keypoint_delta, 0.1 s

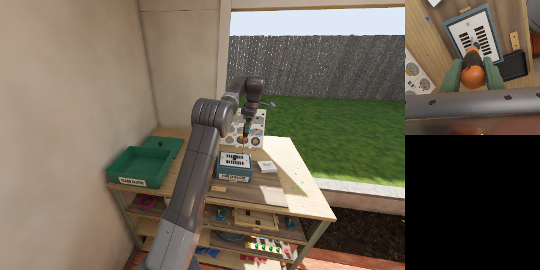R 234 392 712, -1 100 1, -44 1 -90, 33. Camera 1577, 0 52 86, 100 0 0

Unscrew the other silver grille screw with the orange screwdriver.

R510502497514501478489500525
